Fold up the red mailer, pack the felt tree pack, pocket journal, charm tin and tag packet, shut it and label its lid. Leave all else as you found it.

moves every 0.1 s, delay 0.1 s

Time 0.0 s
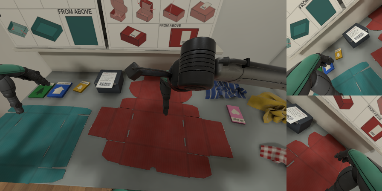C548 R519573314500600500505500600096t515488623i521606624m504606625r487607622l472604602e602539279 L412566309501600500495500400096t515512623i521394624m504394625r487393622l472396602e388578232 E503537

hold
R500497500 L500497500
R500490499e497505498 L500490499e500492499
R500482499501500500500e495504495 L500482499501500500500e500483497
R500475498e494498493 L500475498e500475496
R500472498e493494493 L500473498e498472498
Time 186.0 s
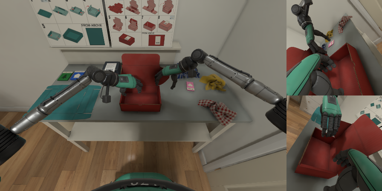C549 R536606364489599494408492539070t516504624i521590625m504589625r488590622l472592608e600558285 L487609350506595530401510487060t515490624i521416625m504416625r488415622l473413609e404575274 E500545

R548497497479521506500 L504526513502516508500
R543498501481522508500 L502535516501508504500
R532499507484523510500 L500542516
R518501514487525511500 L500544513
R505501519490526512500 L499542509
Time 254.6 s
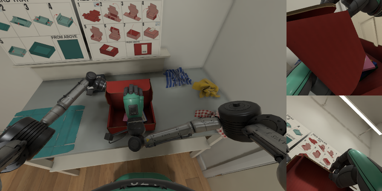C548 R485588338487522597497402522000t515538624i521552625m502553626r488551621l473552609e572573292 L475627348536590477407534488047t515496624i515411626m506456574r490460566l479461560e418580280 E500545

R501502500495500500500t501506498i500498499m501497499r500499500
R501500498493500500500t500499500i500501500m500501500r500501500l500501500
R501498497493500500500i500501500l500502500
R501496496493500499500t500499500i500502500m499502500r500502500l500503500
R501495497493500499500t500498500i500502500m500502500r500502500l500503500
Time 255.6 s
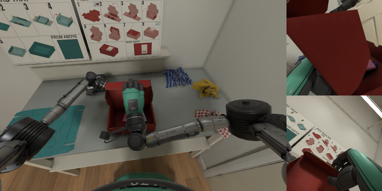C548 R485582335489545589495411545032t515524625i521571625m503572625r487571621l473568609e576570292 L475627348536590477407534488047t515496624i515411626m506456574r490460566l479461560e418580280 E500545

R500476493480501498500t500485500i500513501m500513501r500513501l500516500e501491506
R501476491477501497500t500491500i500504501m500508500l501509500e498492505
R500477495475500497500e495491506
R500480502474500497500l500503499
R499484509474500497500i500499500
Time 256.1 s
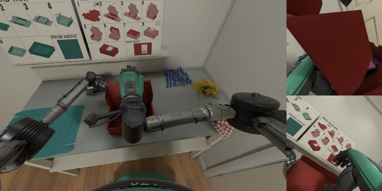C548 R486573331492573568492432573065t515507625i521588625m504587625r488587622l473587610e575566294 L475627348536590477407534488047t515496624i515411626m506456574r490460566l479461560e418580280 E500545

R498487514473500497500
R498490517473500497500l500501500 Lt500499500
R498493520473500497500e482488509
R497501524474500497500e484485509
R497509528476500497500e488478510
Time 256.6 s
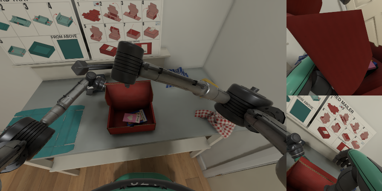C549 R485568338498598521489479597065t515506625i521587625m504587625r488587622l472590609e566560299 L475627348536590477407534488047t515496624i515411626m506456574r490460566l479461560e418580280 E500545

R497513531478500497500e490474510
R497514530479500498500e489473509
R498515519482500499500e491480506
R500515506487500499500e495490503
R502515494492500499500e502496501
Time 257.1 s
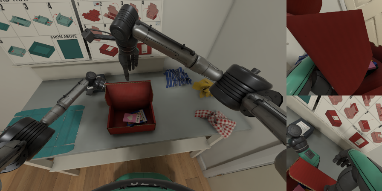C549 R483575349502599483488517598065t515506625i521587625m504587625r488587622l472589609e561549303 L475627348536590477407534488047t515495624i515411626m506456574r490460566l479461560e418580279 E500545

R502513487496501500500e507497500
R502512483498501500500e509501499
R503512483
R502513484498500500500
R502513486
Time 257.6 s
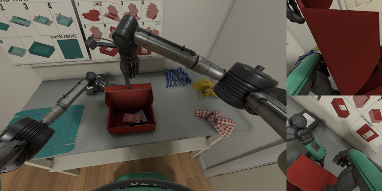C549 R484581343502597477489523597065t515506625i521587625m504587625r488587622l472589609e564550302 L475627348536590477407534488047t515495624i515411626m506456574r490460566l479461560e418580280 E500545

R501516487498500499500
R501517488498500499500
R501519491t499501499
R501520494498499500500
R501521497
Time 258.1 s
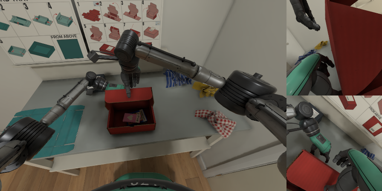C549 R485590336503596473489527596066t515506624i521587625m504587625r488587622l472589609e566556301 L475627348536590477407534488047t515495624i515411626m506456574r490460566l479461560e418580280 E500545

R501520499498500500500
R501514500
Rt499503501
hold
Rt499504501
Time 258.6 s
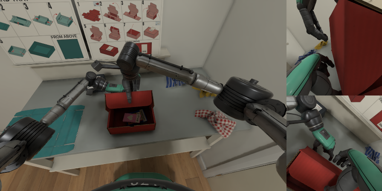C549 R485596335503596471489530595067t515504624i521587625m504587625r488587622l472589609e566558300 L475627348536590477407534488047t515495624i515411626m506456574r490460566l479461560e418580280 E500545

R501502500t500505501
R501506496503500500500
R501510491506500500500t500506500
R502513489508500501500
R502513488509500501500t500506500
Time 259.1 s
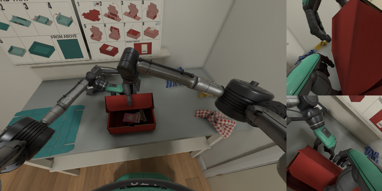C549 R485599332503597477489523597066t515505624i521587625m504587625r488587622l472589609e569560299 L475627348536590477407534488047t515495624i515411626m506456574r490460566l479461560e418580280 E500545

R502514488511500501500t500506500e512505495
R501513488513500501500
R502513489513500502500
R502515489513500502500
R501516490512500501500
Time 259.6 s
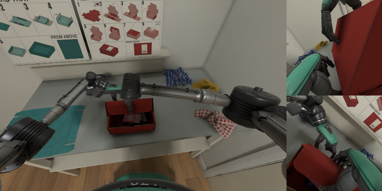C548 R486605327500600498488502599065t515507624i521587625m504587625r488587622l472589609e574564296 L475627348536590477407534488047t515495624i515411626m506456574r490460566l479461560e418580280 E500545

R501516491511500501500m501499500
R501517492511500501500t501504501
R501518492510500501500i501498501
R501518491509500501500
R501517491508500501500t501504500m500499500r500498500l500498500
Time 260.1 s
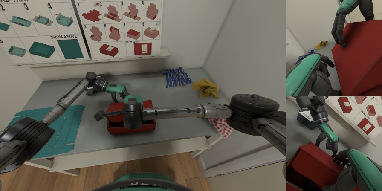C548 R486612324498598518489482598067t515506625i521588626m504589625r488587622l472589609e576568293 L475627348536590477407534488047t515495624i515411626m506456574r490460566l479461560e418580280 E500545

R501512495t500508500i500495500m500497500r500495500l500495500
R500507499501500500500t500507500
hold
Rr500500499
R500502500
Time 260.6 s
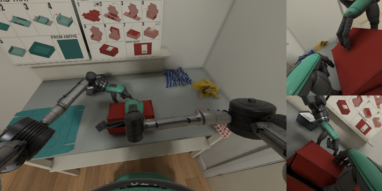C548 R487615322497597524489476596068t515506625i521588625m504589625r488585621l473584609e576570292 L475627348536590477407534488047t515495624i515411626m506456574r490460566l479461560e418580280 E500545

R500502500498500500500t500506500i500497500m500498500
R503502500496500500500t500502500i500499500m500499500r500500501
R506501499495500499500t500499500i500501500m500501500
R508501498494500499500t500498500r500501501l500502500
R508501497493500499500t500499500i500501500m500501500r500501500l500503500e506495501
R506502496491500499500t500500501i500501500m500501500r500502500l500503500
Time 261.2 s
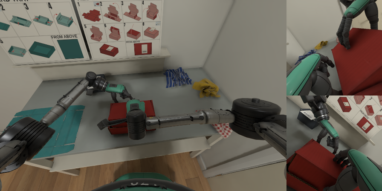C548 R489615321498598518488482598075t515501624i521591625m505592625r488587622l472586609e578570292 L475627348536590477407534488047t515495624i515411626m506456574r490460566l479461560e418580280 E500545

R504503494491500499500t500499500i500502500m500502500r500503500
R502504493491501499500t500499500l500501500
R502506491492501499500l500501500
R501508492493500499500i499499501l500501500
R501509493494500499500m499496501l500501500
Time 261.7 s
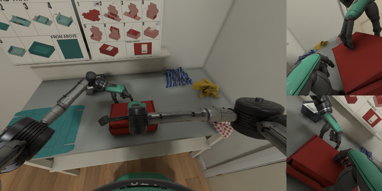C549 R490617317499600504488496599080t515501625i521594625m505598624r488590622l472589609e579569291 L475627348536590477407534488047t515495624i515411626m506456574r490460566l479461560e418580280 E500545

R501507495i499498501
R501503498498500500500m499495501
Ri500499500
hold
Rm500496500
Rm500495500
R500502500m501495500
hold
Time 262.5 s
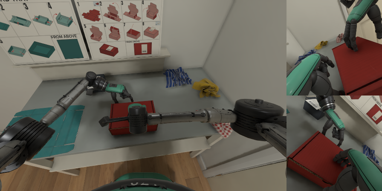C549 R490618316499600501488499599078t515501625i521593626m504595625r488590622l472590609e579570291 L475627348536590477407534488047t515495624i515411626m506456574r490460566l479461560e418580280 E500545

hold
Ri501500499
R500502500m500499500
hold
hold
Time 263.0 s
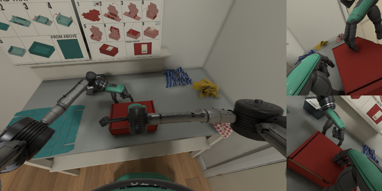C549 R490619316500600501488499599076t515501625i522592625m504593624r488590622l472590609e579570291 L475627348536590477407534488047t515495624i515411626m506456574r490460566l479461560e418580280 E500545

hold
R501484500t500501500i499495501m500496501r500499499l500497500 L503478507502500508500t500497500i500502500
R502469502499498500500t500507500i499489501m500491501r500493499l500491500 L505458514503499515500t500492500i500507500
R509466507500490500500t500510499i499487500m500488500r500489500l500488500 L498451515506493515500t500488500i500511500
R516477510500482499500t500510500i500489500m500488500r500488500l500490500 L488461511507485510500t500489500i500511500
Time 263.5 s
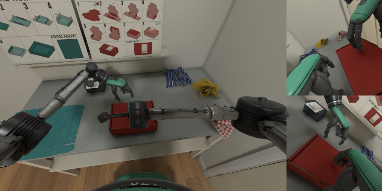C549 R492610317500600500483500599062t515506625i521583626m504584625r488584621l473581609e582566292 L475614352523596482403520485036t515489624i515418626m506456574r490460566l479461560e415575282 E500545

R520488513500476499500t500510500i500490500m500488500r500489500l500495500 L476472507509477504500t500490500i500511500
R521495514499473500500t500511500i500495500m500495500r500495500l500497500e539479487 L470483503511472498500t500491500i500505500
R522499514499472500500i500496500m500496500r500497500e538479484 L467489501512471496500t500497500i500506500
R523500514500473500500i500495499m500498500e533481484 L467491500512471495500t500498500i500504500
R524500514500473500500t499500500i500498500 L468493499512471495500
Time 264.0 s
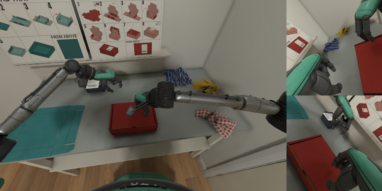C548 R503606324501600500440501580038t516520624i521572625m504573625r488574622l473575609e600556286 L461604356525596511420527446020t515478624i515429626m506456574r490460566l479461560e396575263 E500545

R524501515499473501500t500504500i500497500r500499500 L469498497512471495500t500494499i500507499m500500498r500500498l500500499
R523499516499473501500t501513497i500495499m500497499 L470501496513471494500t500499500i500502500m501500500r500500499
R523500515499473500500t500501500i500501500m499500500 L471505495514472493500t500499500i499500500m500500501
R523500515500473500500 L474508493514474492500i500498500m500500501r500500501l501500500
R523500515500472500500m500501501 L474511492514474492500
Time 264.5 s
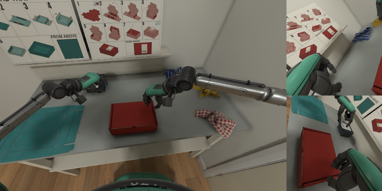C549 R513606331502600499412502547029t516526624i521570625m504571625r488573622l473575609e608550281 L447604355522588542455547424016t515476624i515432626m507457574r490460565l478461559e386574244 E500545

R523500515500472500500 L473513492514472493500
R523500514500472500500 L470514492514471493500
R523500514500472500500 L470516492514471493500
R520500513499474500500 L471516493514471493500
R512500508499483500500 L473517493513471493500
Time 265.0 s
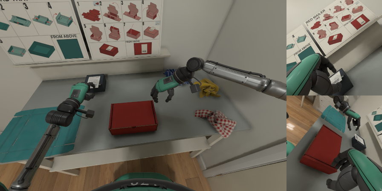C549 R525606338501600500400501499035t515522624i521572625m504572626r488573622l473575609e607550282 L432608353507571570500571429017t515476624i516431625m506457574r490460566l479461559e413598220 E500545

R505500504 L476516494512473494500
L486513495507482496500
R500500500
hold
hold
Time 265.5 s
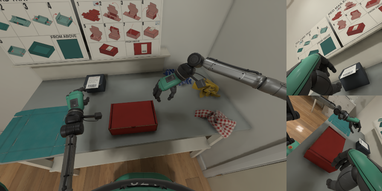C549 R527606340501600500401501489035t515522624i521572625m504572626r488573622l473575609e605551284 L423612351488560579526579444017t515476624i516431625m506457574r490460566l479461559e451605217 E500545

hold
hold
hold
L501501500
L501501500
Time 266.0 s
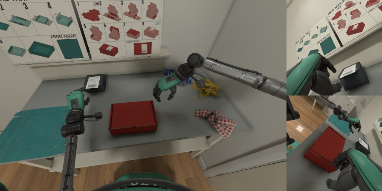C549 R527606340502600500401502489035t515522624i521572625m504572626r488573622l473575609e605551284 L423612351488560579526579444017t515476624i516431625m506457574r490460566l479461559e452605217 E500545

hold
hold
L498506514501500500500
L495512529502500500500
L494515536502500500500
L494515535502500500500
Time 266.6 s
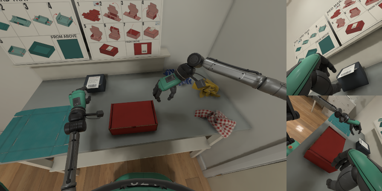C549 R527606340502600500401502489035t515522624i521572625m504572626r488573622l473575609e605551284 L422616359488559580526580445017t515476624i516431625m506457574r490460566l479461559e451607227 E500545

L495511530
L496507524501500501500
L497504520
L497503517500500500500
L498501511
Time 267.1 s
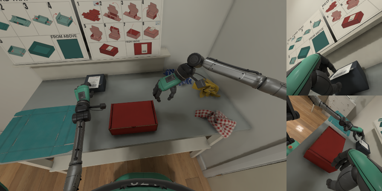C549 R527606340502600500401502489035t515522624i521572625m504572626r488573622l473575609e605551284 L420620373488557581525581447017t515476624i516431625m506457574r490460566l479461559e448606240 E500545

hold
hold
hold
hold
hold
